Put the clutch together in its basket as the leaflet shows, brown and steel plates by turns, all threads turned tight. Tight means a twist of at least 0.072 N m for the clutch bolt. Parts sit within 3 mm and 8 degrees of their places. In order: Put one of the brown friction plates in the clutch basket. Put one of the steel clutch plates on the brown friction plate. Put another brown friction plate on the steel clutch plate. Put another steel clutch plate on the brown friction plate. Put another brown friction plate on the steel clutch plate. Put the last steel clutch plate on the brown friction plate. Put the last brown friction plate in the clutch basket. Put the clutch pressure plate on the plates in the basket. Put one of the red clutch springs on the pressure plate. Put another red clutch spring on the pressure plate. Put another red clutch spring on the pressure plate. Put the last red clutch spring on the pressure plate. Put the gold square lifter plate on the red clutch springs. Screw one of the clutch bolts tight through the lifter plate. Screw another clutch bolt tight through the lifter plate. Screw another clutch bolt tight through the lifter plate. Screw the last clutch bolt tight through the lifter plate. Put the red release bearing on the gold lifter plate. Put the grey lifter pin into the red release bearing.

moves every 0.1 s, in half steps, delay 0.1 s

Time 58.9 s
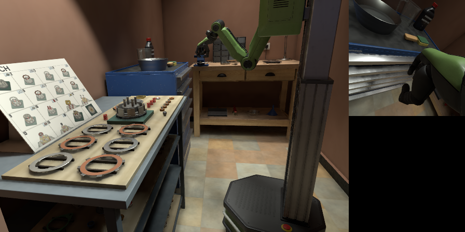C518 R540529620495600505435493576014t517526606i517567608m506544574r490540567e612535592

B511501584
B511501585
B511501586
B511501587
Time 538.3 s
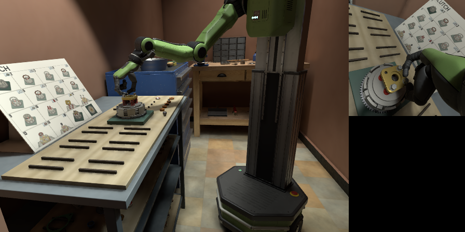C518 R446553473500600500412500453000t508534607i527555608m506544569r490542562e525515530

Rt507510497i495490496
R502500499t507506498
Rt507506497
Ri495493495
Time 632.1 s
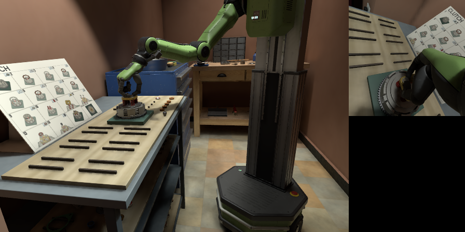C518 R453554463500600500417500444004t517533607i519558608m506545570r490542563e528515525

Rt493500500i507500500
Rt490502500i508497500
Rt493503500i505496500
Rt498505499i500494499
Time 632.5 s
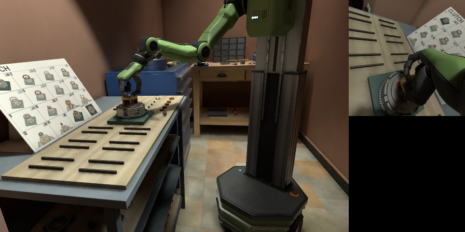C518 R453554463500600500417500444004t509533606i527558608m506545570r490542563e528515525

Rt504508498i496492497
Rt507510497i495491496
Rt507506498i496493497
hold
Rt507506497
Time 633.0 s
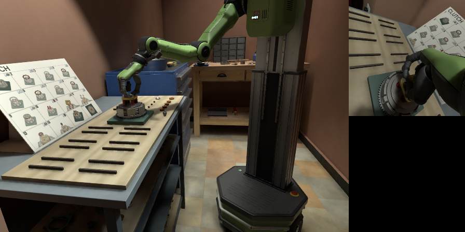C518 R453554463500600500417500444000t510537607i526552608m506545570r490542563e528515525

Rt507506496i495493495
Rt508506496
Rt509507496i496493495
Ri498493495
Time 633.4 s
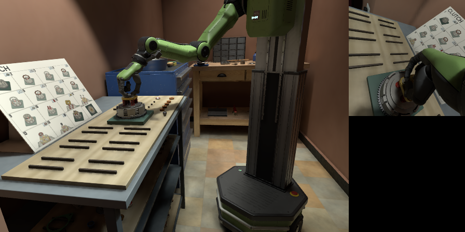C518 R453554463500600500417500444000t512536606i521553608m506545570r490542563e528515525

Rt508507496
Ri501494496
Rt505498500i500502500
Rt505496500i499506500
Ri499506500
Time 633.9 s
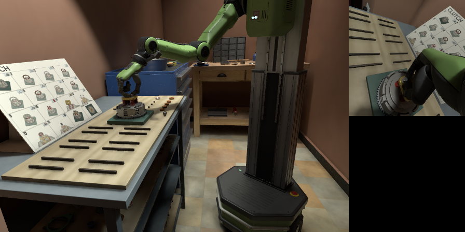C518 R452554463500600500417500444000t514536606i519554608m506545570r490542563e527515525

Rt501498500i502504500
Rt495500500i506501500
Rt491501500i508498500
Rt491502500i507496500
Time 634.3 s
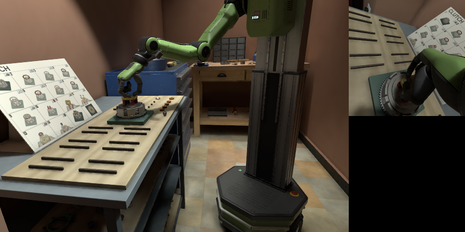C518 R453554462500600500417500443006t516532606i521560608m506545570r490542563e528515525

Rt496503500i503495500
Rt502507499i498493498
Rt506510497i494491496
Rt508507498i495492497
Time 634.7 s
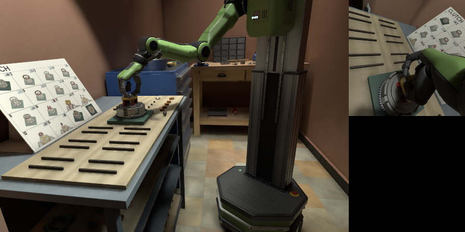C518 R453554463500600500417500444000t509536606i526554607m506545570r490542563e528515525

hold
Rt507506497i497493496
Rt507506496
hold
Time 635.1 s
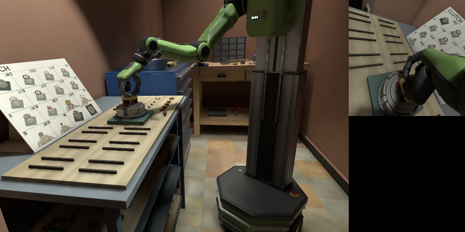C518 R453554463500600500417500444000t511536607i524553608m506545570r490542563e528515525

Rt508507496i497493495
Ri496493495
Rt508507496
hold
Rt506507496i502494496
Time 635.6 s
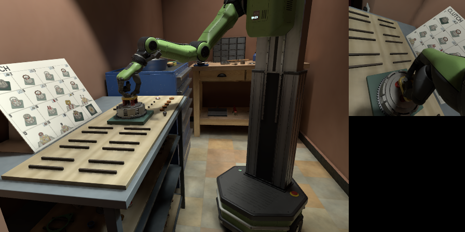C518 R452554463500600500417500444000t513536607i519553608m506545570r490542563e527515525

Rt506504497i501497497
Rt505499499i499503499
Rt505496500i498506500
Rt505496500i499506501
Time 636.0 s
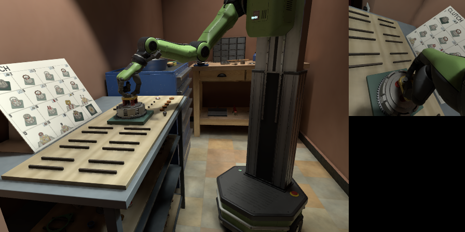C518 R453554463500600500417500444000t514535606i519555607m506545570r490542563e527515525

Rt503497500
hold
Ri501500500
Ri500501500
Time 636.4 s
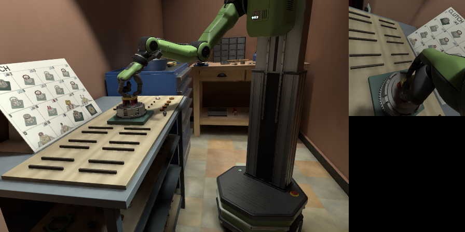C518 R453554462500600500417500444006t518531606i518560608m506545570r490542563e528515525

Ri499502500m500499503r500499502
R500500500m500499504r500498503
R500500500t500501500i500499500m500499504
Rt500505500i501495500
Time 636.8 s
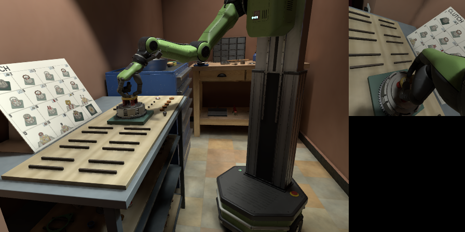C518 R453554463500600500417500444007t518531606i518562608m506544573r490540565e528515525

Rr500500501
Rt499499500i500495500
Ri500495500
Ri501495500
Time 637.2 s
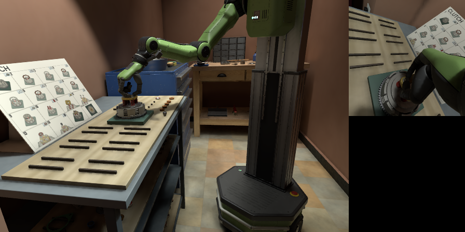C518 R453554463500600500417500444003t518533607i518556608m506544574r490540566e528515525

Rt500501499i500499499
Rt501505498i501497497m500500498r500500498
Rt501508497i501495496m500500497r500500497
Ri501494496m500500497r500500497
Rt500507497i501492496m500500497r500500497
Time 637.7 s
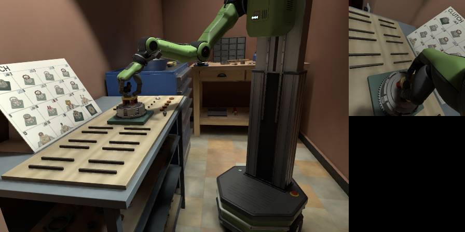C518 R453554463500600500417500444001t518534606i519555608m506544573r490540564e528515525

Rm500500497r500500497
Rm500500497r500500497
Rm500500497r500500497
hold
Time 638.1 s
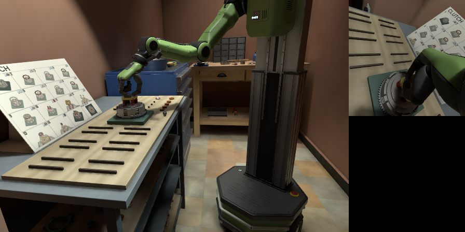C518 R453554463500600500417500444000t517534606i519555608m507544569r490540561e528515525

Rm500500497r500501497
hold
Rm500500497
Rm500501498r500501499
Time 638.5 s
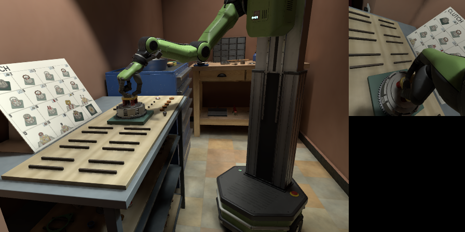C518 R453554463500600500417500444000t517534606i519555608m507544565r490541557e528515525

hold
hold
Rm500500499r500501499
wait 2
Rt501507497i501494497m500500501r500500501
Rt500500499i500502499m500500502r500499502
Rt500498500i501505500m500500503r500499503
Rt498498500i503504500m500500503
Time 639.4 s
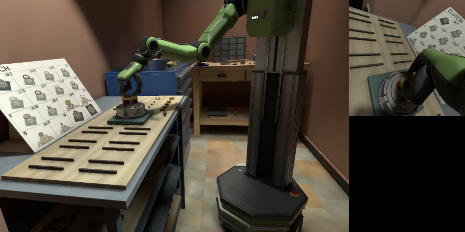C518 R453554463500600500417500444002t517534606i519556608m507545564r490542557e528515525

Rt494499500i505501500r500500502
Rt491501500i507498500m500500502
Ri506497500r500500502
Rt497504500i502495500m500500502
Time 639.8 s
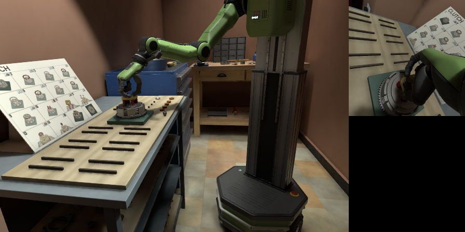C518 R453554463500600500417500444004t511533606i524558608m507545567r490542559e528515525

Rt503507499i497492498
Rt506510497i494490496
Rt507507498r500499501
Rt507506497
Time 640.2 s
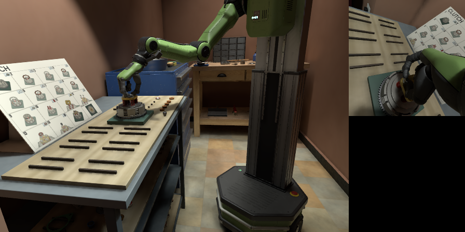C518 R453554463500600500417500444000t510537606i525553608m507545568r490542561e528515525

Rt507506497m500500501
Rt507506496
Rt507507496
Rt508507496
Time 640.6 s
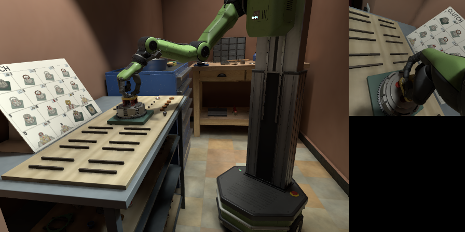C518 R453554463500600500417500444000t512537606i524553609m507545569r490541561e528515525

Ri497493495
Rt508507496
hold
Rt505498500i497501500
Rt505497500i497504500
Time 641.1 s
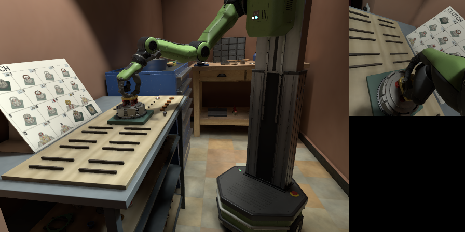C518 R453554463500600500417500444000t513537606i521554609m507545569r490541561e527515525

Rt506496500i498506500
Rt502498499
Rt496499499i504501500
Rt492501500i508498500
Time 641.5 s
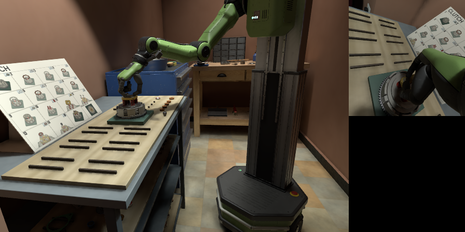C518 R453554463500600500417500444005t518532606i518559608m507545569r490541561e528515525

Rt491502500i508497500
Rt495503500i504496499
Rt501505499i499494498
Rt505509498i495491497
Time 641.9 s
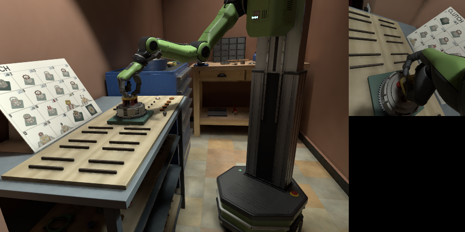C518 R453554463500600500417500444002t508534606i527556608m507545569r490541561e528515525

Rt507510497i495490496
Rt507507498i496493497
Ri495493495
Rt507506496
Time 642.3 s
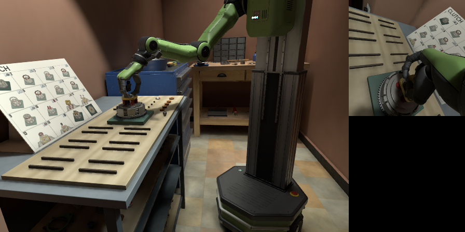C518 R453554463500600500417500444000t510537607i526552609m507545569r490541561e528515525

Rt508506496
Ri499493495
Rt508507496i499493496
hold
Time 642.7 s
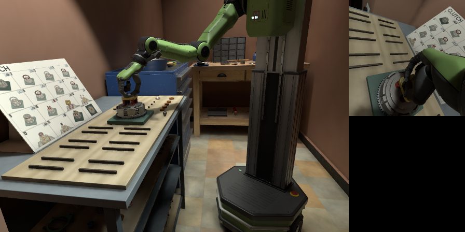C518 R453554463500600500417500444000t512536606i522553609m507545569r490541561e527515525

hold
Rt508508496
Rt505505497i499495497
Rt505500498i498501498
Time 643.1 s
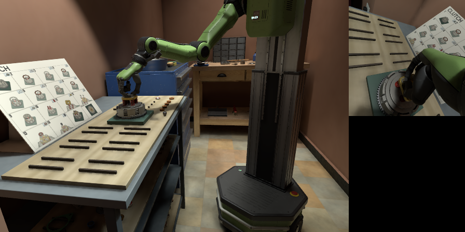C518 R453554463500600500417500444000t513536606i520553608m507545569r490541561e527515525

Rt505496500i498506500
hold
hold
Ri500501500
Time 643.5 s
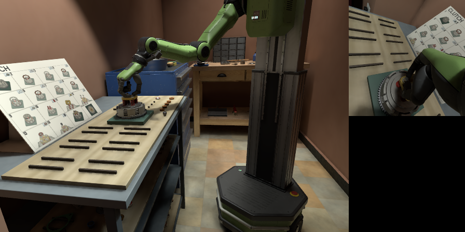C518 R453554463500600500417500444004t517533606i518558608m507545569r490541561e528515525

Ri501500500
Ri500501500
R498500501i500502500m500499502r500500501
Rt499500500i499503499m500499504r500499504
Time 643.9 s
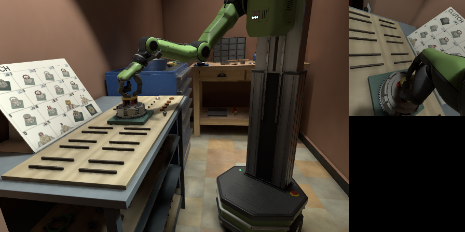C518 R453554463500600500417500444005t518532606i519559608m507545569r490541561e528515525

Rm500499504r500499504
Ri500495500r500500503
Ri501495500
Ri501495500
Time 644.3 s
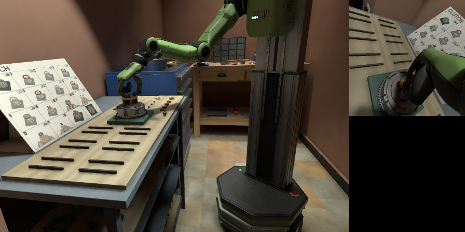C518 R453554463500600500417500444004t518532607i518559608m507543574r490540566e528515525

R502500499i501495500
Ri500495500
Ri500495500
Rt500503498i500498498
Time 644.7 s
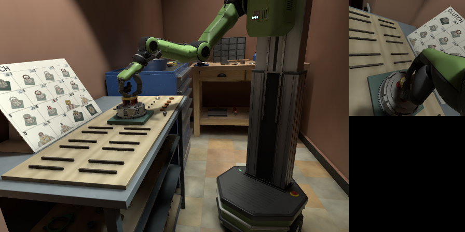C518 R453554463500600500417500444002t517532607i519554609m507543574r490540566e528515525

Rt501506497i501496496m500500497r500500497
Rt501508496i501494495
Rt501507497m500500497r500500497
Ri502492496m500500497r500500497
Rm500500497
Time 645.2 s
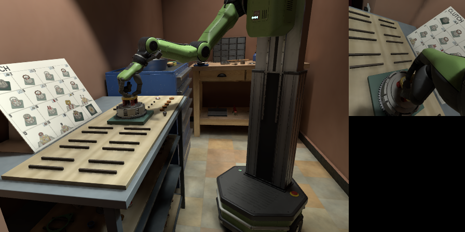C518 R453554463500600500417500444000t518534606i519555608m507544571r490540563e528515525

Rm500500497r500500497
hold
Rm500500497r500501497
hold
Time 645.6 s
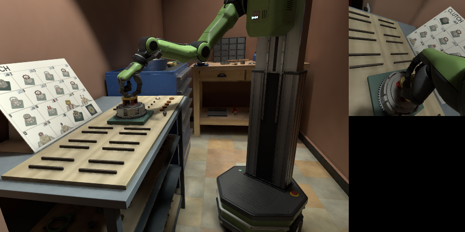C518 R453554463500600500417500444000t518534606i520555608m507544567r490540559e528515525

Rm500500497r500501498
hold
hold
Ri500492495m500501499r500501499
hold
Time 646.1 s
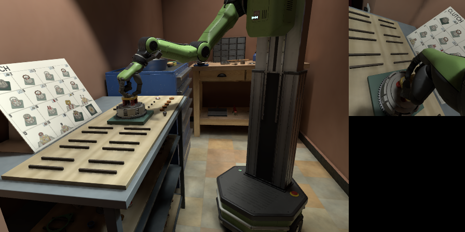C518 R453554463500600500417500444000t518534606i520555608m507544564r490542557e528515525

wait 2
Rt501506497i501495497m500500501r500500501
Rt500499500i500503500m500500502r500499502
Rt500498500i501505500m500500503
Rt497498500i503504500r500499502
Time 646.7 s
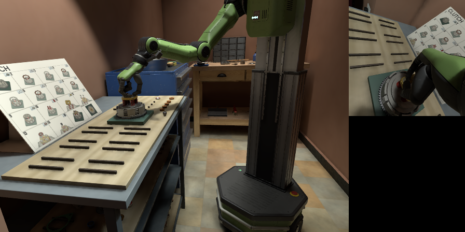C518 R453554463500600500417500444002t517534606i519556608m507545564r490542557e528515525

Rt494500500i507500500m500500502r500500502
Rt492502500i508497500m500500502r500500502
Rt494503500i505496500r500500502
Rt498504499i500495499m500500502
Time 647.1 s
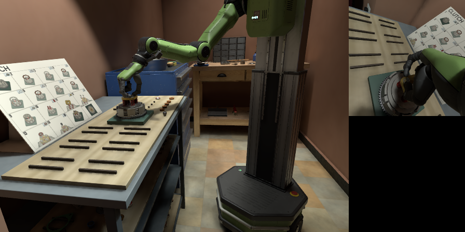C518 R453554463500600500417500444003t510533607i527557608m507544567r490542560e528515525

Rt504507498i496492497r500500501
Rt506509497i494490496
Rt507507498r500500501
R500500500
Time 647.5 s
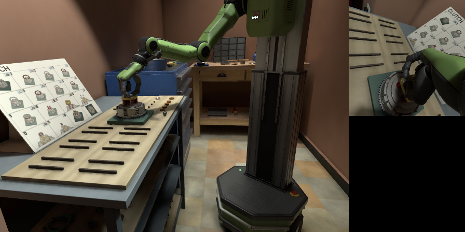C518 R453554463500600500417500444000t510537607i525553608m507544569r490542561e528515525

Rt508507496i497493495m500500501
Ri497493495
Rt508507496
Ri495493495
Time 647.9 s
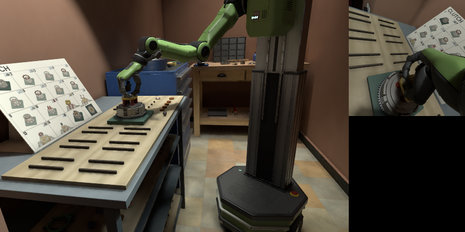C518 R453554463500600500417500444000t511536607i525553609m507544570r490542562e528515525

Rt509508496
Rt509508495
Ri501493496
Rt505498500i500502500
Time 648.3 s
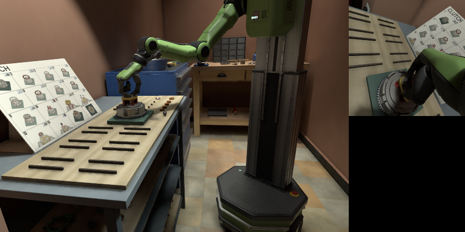C518 R452554463500600500417500444000t514536606i519553608m507544570r490542562e527515525

Rt505497499i499505500
Rt505496500i499506500
Rt501498499i501504500r500500501
Rt495500500i505501500
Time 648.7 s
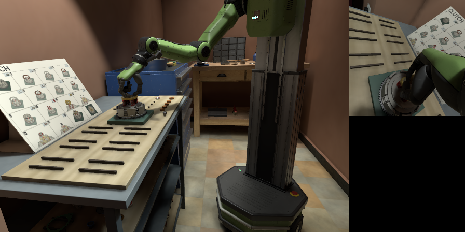C518 R454554462500600500417500444004t518532606i518559608m507545570r490542562e528515525

Rt491502500i508498500
Rt491502500i507496500
Rt496503500i503495500
Rt502506499i498493498
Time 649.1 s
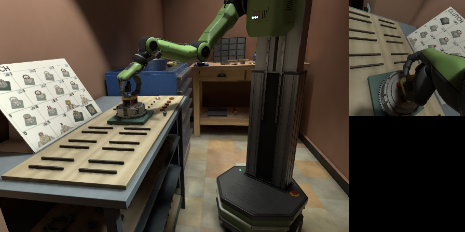C518 R453554463500600500417500444002t509534606i527556608m507545570r490542563e528515525

Rt506509497i495491496
Rt507510497i495491496
Rt507507497i496493496
hold
Rt507507496i495493495
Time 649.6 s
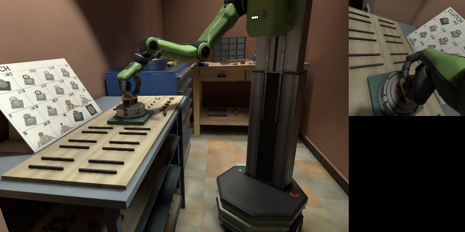C518 R453554463500600500417500444000t511537607i526552609m507545570r490542563e528515525

Rt508507496
hold
Rt508508495i498493495
Rt508508495
